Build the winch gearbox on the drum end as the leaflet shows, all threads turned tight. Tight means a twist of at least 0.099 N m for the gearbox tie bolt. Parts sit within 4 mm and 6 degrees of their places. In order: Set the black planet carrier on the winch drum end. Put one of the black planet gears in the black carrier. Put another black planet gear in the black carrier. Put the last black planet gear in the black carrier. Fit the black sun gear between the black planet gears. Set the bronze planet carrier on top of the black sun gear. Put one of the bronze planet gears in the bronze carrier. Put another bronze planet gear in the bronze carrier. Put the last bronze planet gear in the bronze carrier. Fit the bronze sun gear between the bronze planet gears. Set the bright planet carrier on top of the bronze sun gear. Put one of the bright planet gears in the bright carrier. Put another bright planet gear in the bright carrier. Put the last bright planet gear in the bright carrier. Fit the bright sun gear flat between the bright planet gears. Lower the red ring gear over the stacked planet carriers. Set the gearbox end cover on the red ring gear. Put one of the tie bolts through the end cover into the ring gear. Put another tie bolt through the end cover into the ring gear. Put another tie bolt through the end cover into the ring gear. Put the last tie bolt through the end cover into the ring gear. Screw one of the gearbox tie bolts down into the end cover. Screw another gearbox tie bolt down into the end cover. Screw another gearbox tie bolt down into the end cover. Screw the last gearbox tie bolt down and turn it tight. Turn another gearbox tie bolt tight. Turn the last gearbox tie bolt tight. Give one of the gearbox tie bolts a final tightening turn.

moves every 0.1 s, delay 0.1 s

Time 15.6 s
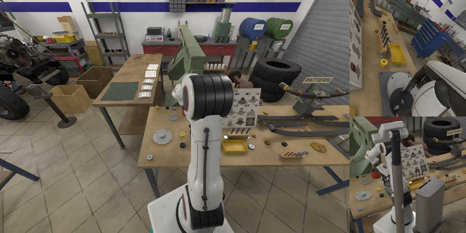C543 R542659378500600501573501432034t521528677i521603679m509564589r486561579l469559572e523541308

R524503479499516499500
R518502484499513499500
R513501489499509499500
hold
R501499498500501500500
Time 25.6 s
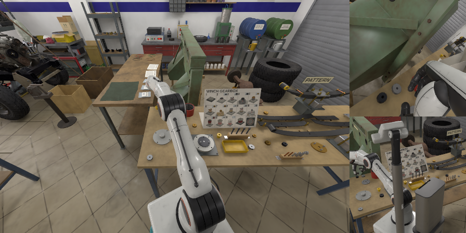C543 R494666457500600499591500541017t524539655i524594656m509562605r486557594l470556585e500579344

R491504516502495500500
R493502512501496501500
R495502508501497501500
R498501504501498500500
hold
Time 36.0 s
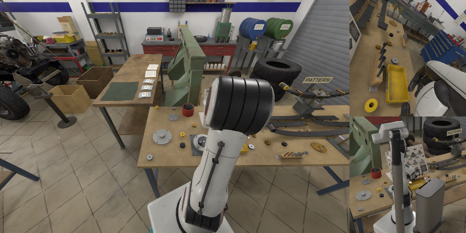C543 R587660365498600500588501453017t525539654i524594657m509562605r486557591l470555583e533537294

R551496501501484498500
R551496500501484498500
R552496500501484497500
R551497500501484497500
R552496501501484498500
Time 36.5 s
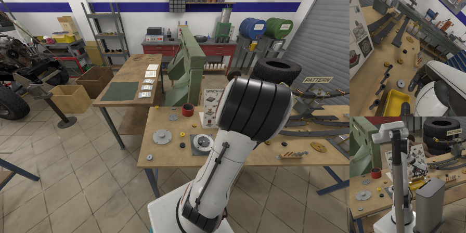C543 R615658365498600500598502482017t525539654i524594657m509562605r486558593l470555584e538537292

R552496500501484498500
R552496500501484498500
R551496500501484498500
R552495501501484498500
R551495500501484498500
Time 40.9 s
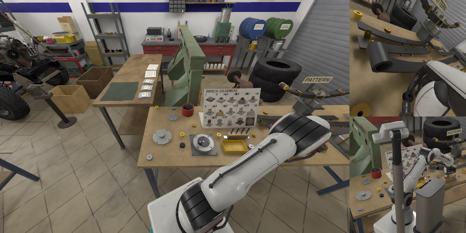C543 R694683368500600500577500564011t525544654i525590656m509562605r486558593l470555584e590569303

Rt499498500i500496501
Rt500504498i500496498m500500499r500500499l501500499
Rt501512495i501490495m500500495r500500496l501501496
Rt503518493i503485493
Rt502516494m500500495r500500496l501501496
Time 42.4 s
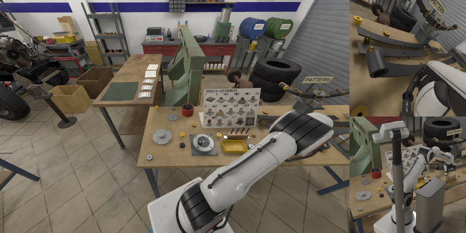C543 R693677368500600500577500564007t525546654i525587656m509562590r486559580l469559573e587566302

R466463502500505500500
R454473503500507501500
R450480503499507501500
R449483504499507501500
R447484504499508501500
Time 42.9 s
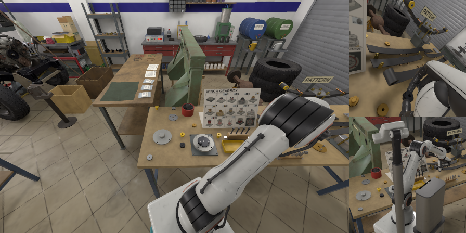C543 R675659369501600501583499556008t525546654i525587656m509564590r486560580l469559572e570550298

R447484504499508501500
R447486504499507501500
R447489503499507502500
R446492503499508502500
R445494504499508502500
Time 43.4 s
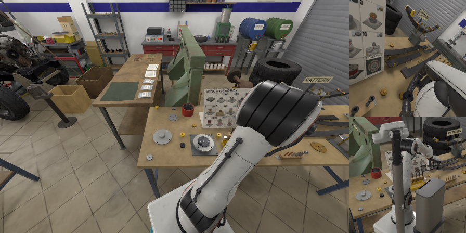C543 R645651371501600501591499542008t525546654i525587656m509564590r486560580l469559572e549539292

R445497504499508501500
R445500503499508501500
R446503503499508502500
R445505503499508502500
R445507503499508502500
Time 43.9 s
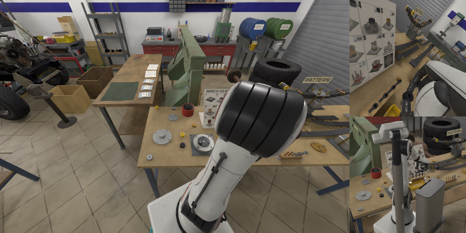C543 R616650372501600501596499526008t525546654i525587656m509564590r486560580l469559572e535535284

R446509503499508502500
R446511503499508502500
R446512503499508502500
R447513503499507502500
R447514503499507502500
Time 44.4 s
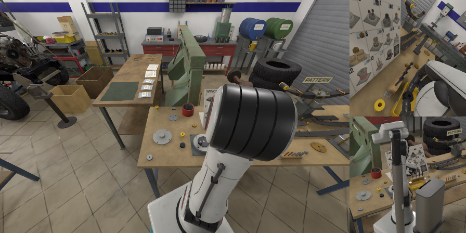C543 R588655374502600501599498511008t525546654i525587656m509564590r486560580l469559572e530534282

R448515503499508502500
R449516503499508502500
R449516503499507502500
R455515503499506502500
R466511502499505502500
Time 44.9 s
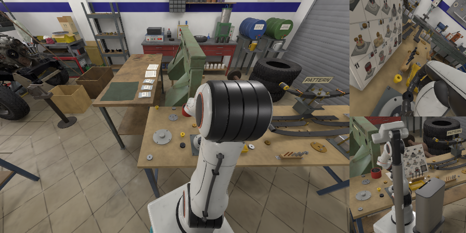C543 R561663375502600500600498497008t525546654i525587656m509564590r486560580l469559572e527535289

R478507500500503502500
R490503500500501502500
hold
hold
hold
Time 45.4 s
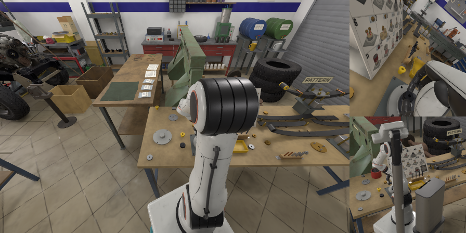C543 R553666376501600500600499493008t525546654i525587656m509564590r486560580l469559572e525536293

R500499499500500501500
R500500499
R500503499
R500506500
R500507500
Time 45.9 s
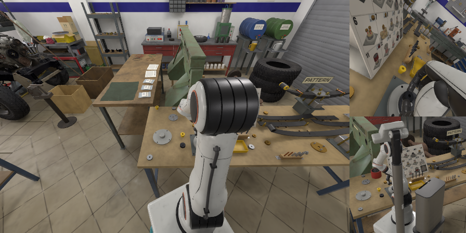C543 R553667376500600500600500493008t525546654i525587656m509564590r486560580l469559572e525536293

R500505499
R500503499
hold
hold
hold
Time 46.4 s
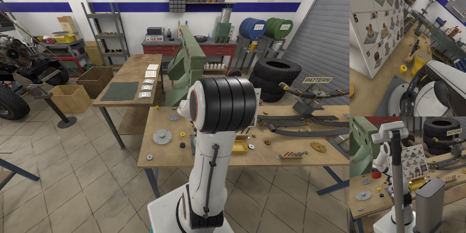C543 R553668376500600500600500493008t525546654i525587655m509564590r486560580l469559572e525536295

R500498499
R500494499
hold
hold
hold
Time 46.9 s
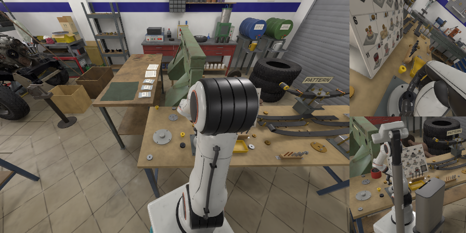C543 R553667376500600500600500493008t525546654i525586656m509564590r486560580l469559572e525536294

hold
hold
R501499499
hold
R501499499
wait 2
R500502499
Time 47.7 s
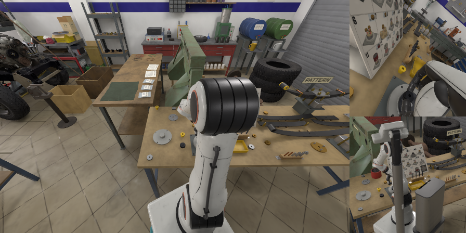C543 R553667375500600500600500493008t525546654i525586656m509564590r486560580l469559572e525536293

R501505499
R501506499
R500505499
hold
R500500499
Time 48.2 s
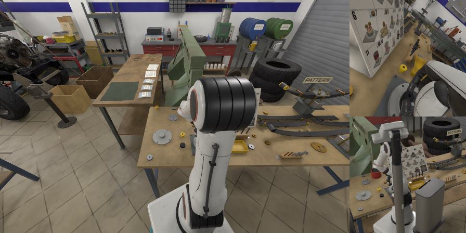C543 R553669375500600500600500493008t525546654i525587656m509564590r486560580l469559572e525537295

hold
hold
R500505499
R500511499
hold
R500502499
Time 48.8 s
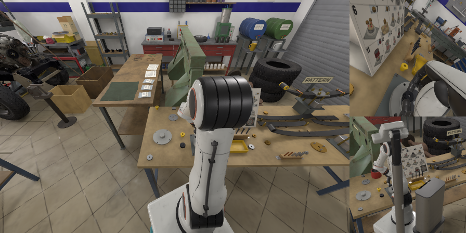C543 R553672375500600500600500493008t525546654i525586655m509564590r486560580l469559572e525537297

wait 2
Rt501508497i501492497
Rt500499500i500499500
Ri500501500
Rt500499500i500502500
Rt500499500i500502500
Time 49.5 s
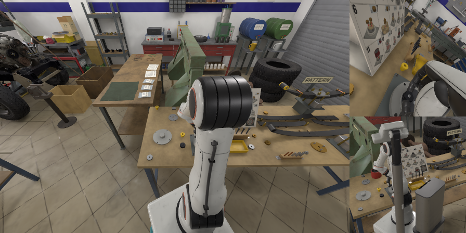C543 R553672375500600500600500493010t525544654i525587656m509564590r486560580l469559572e525537297

hold
hold
Ri500501500
Ri499501500
Rt500499500i499501501
Ri499501501
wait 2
R499490501t500501500
R497481505500501500500t500498500i499504501
R491481519500505499500i499504500m500498507r500500504l500498505
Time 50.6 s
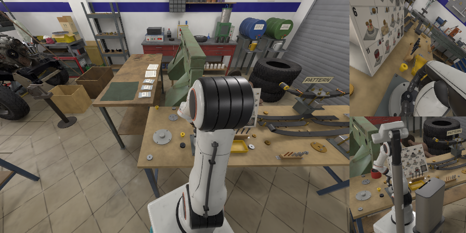C543 R553669376500600500600500493013t525542654i525590656m509564590r486560580l469559572e525537296

R484487534499508498500m500498510r501498505l500498504
R480492542498509498500t500498500i500501500m500498510r501497510l501497508
R479492543499509498500m500500508r499499506l501500505
R480492543499508498500r499500505l500501504
R482491543499507499500m500501503r499500503l500500502
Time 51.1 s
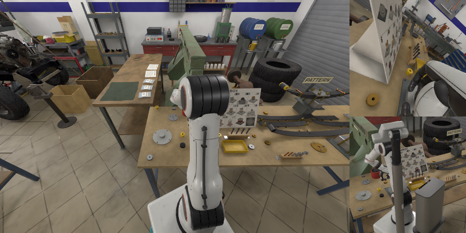C543 R544663394504600498597496478017t525539654i524594656m509561603r486558589l469557581e521542310

R484492545500506499500m500500502r500500503l500500502
R487492545r500500503l501499502
R490493546502501500500r500499502
R493493546502499500500l501499501
R495494547502497500500l501499501
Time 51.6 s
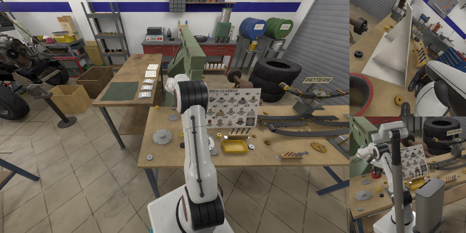C543 R536659419506600497595493470017t525539654i524594656m509561605r486557594l469556584e517556329

R497494547503496500500
R500494546503495500500
R503495545503493500500
R507496544504491501500
R509497543505490501500
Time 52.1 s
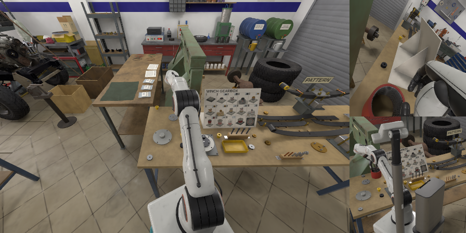C543 R536656444506600499598494479017t525539654i524594656m509561605r486557594l470555584e515573344

R512497541504489501500
R514498538504488501500
R518500535504488501500
R520502530503488500500
R523505522503489500500
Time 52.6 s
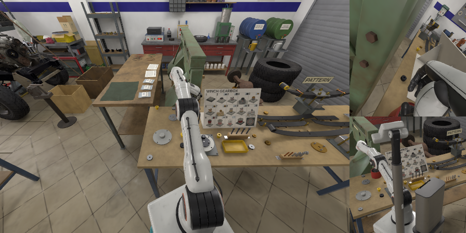C543 R543657464504600504600496499017t525539654i524594656m509561605r486557594l470555584e518589353

R527507515502489500500
R528508508502490499500
R528509502501492499500
R526509497501494499500
R524509494501495499500
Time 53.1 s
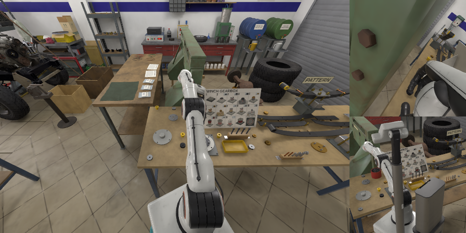C543 R557662470504600504599496517017t525539654i524594656m509561605r486557594l470555584e524588353

R521509493500495498500
R521509492500496498500
R518509493500497499500
R516507493500498499500
R509504496
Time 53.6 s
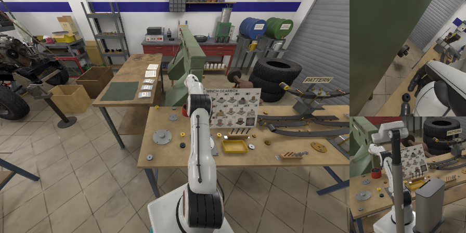C543 R568668466505600504597494524017t525539654i524594656m509561605r486557594l470555584e530581350

R503500498
hold
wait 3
R500498498
hold
hold
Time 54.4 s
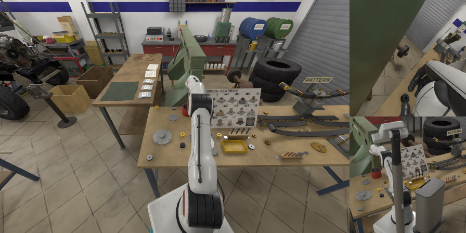C543 R570668466506600504597493525017t525539654i524594656m509561605r486557594l470555584e530581350

hold
R504503497497499501500
R510508496495498501500
R513511496494497501500
R512512496494497501500
R511513497494497501500
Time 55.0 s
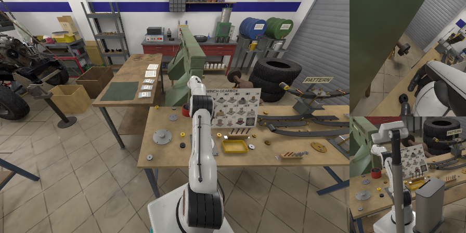C543 R572671465505600499596496527017t525539654i524594656m509561605r486557594l470555584e533584351

R510514497495498501500
R506515498
R502515499
R500514498500500500500
R499510498
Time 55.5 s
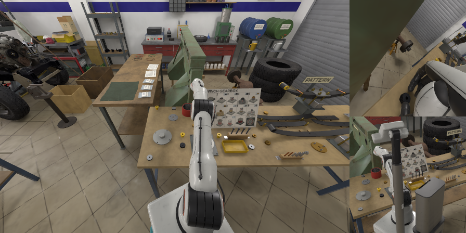C543 R577680463503599490595500531017t525539654i524594656m509561605r486557594l470555584e535591354

R499504499
hold
Ri500501501
Ri500501502
Rt500503501i500499502
Rt500505500i500497501
Ri500496501
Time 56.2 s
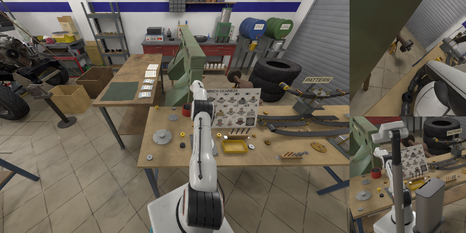C543 R577682464504599490595500530016t525539654i524593656m509561605r486557594l470555584e535592355

Rt500503500i501496501
Rt500502500i501496501
Rt500502500i501496501
Rt500499499i500499500
Rt500503498i500496498m500500497r500501497l500500498
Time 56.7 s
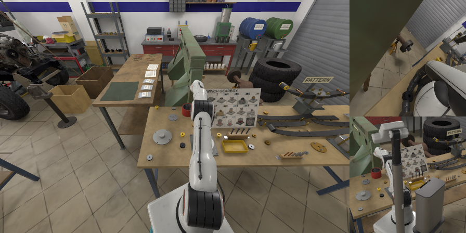C543 R578682464504599491595500530010t525544655i525589656m509561605r486557594l470555584e535592355

Rt501507497i501493497m500499495r500500496l501500496
Rt501509497i501492497r500500496
Rt501509497i501491498m500500495r500500496l501501496
Rm500500495r500500496l501501496
Rt501509497m500500496r500501496
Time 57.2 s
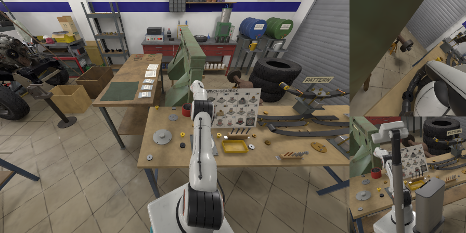C543 R577682464503599490595500531007t525545654i525587655m509561600r486557589l470556580e535592355

Rm500500496r500501496l500501497
Rm500500496r500501496l500501497
R499501498
R498493498m500501497r499501497l500501497
R495485498501500499500
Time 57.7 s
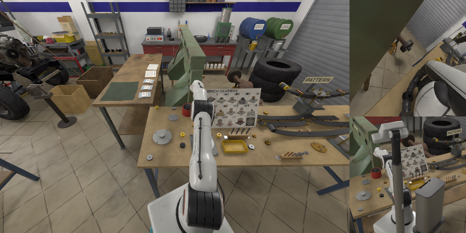C543 R577682464503599490595500531007t525545654i525587655m509561593r486558583l470557575e535592355

R485477500505500497500i502491496m500502498r500502498l500501498
R474473503508501495500
R467470508508506495500m500502498r500502499
R466469512507510497500
R470473512506512499500
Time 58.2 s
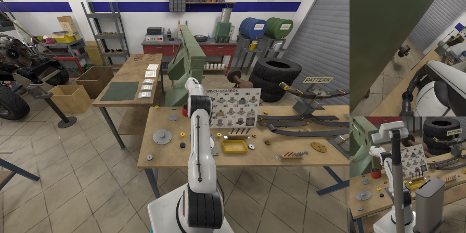C543 R568671466509600500596492527009t525545654i526587656m509563590r486560580l469559572e529584352

R475477510504512500500
R475480504503513501500
R471483494503515502500
R468486484502516503500
R466489476501516503500
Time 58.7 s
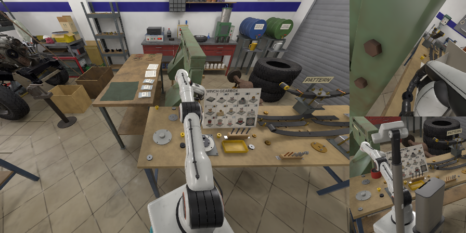C543 R553659470510599507600490501009t525545654i526587656m509564589r486560580l469559572e521597356

R467493470501517502500
R466495465501517502500
R469496463501517502500
R474496462500517502500
R479498462499517502500
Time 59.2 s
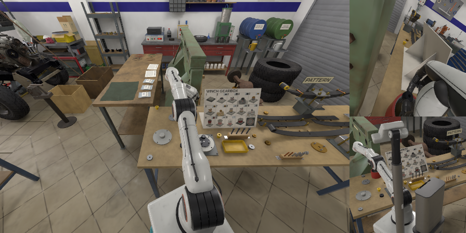C543 R535655455509599510595495470009t525545654i526587656m509564589r486560580l469559572e514587352

R486499463498517502500
R491500464498517503500
R496500465498517503500
R499501465497518502500
R502501466497518502500
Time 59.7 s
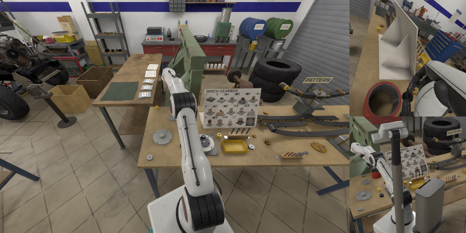C543 R528654437508599508582498442009t525545654i526587656m509564589r486560580l469559572e512576346

R505502466498518502500
R508501466498517503500
R510501467497517503500
R512502468497518503500
R513502468498518503500
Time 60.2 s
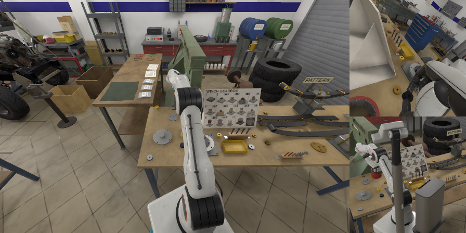C543 R530655419506600504559499420009t525545654i526587656m509564589r486560580l469559572e517568341

R514501468498517503500
R515501468498517503500
R517502468498517503500
R518503468498517503500
R518502469498517504500
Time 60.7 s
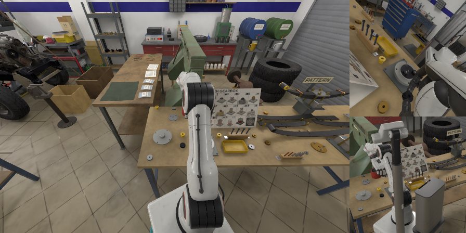C543 R538657402502600501531500405009t525545654i526587656m509564589r486560580l469559572e525559334

R518501469499517504500
R518501469499517503500
R517502469499517503500
R518502469499517503500
R518501469500516503500
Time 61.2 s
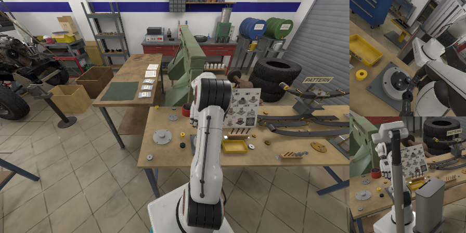C543 R547659386496600500499500400009t525545654i526587656m509564589r486560580l469559572e533552325

R518501468500517503500
R517502468500517503500
R517503469500516503500
R515506473500514502500
R510513482500509501500
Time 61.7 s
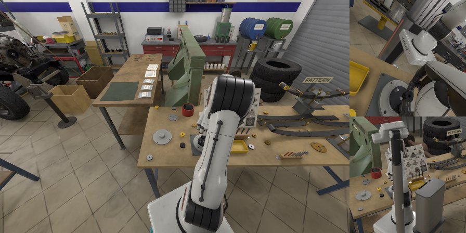C543 R556660370492600503468500405009t525545654i526587656m509564589r486560580l469559572e540546314

R505515490500505501500
R501509496
hold
hold
R499502499
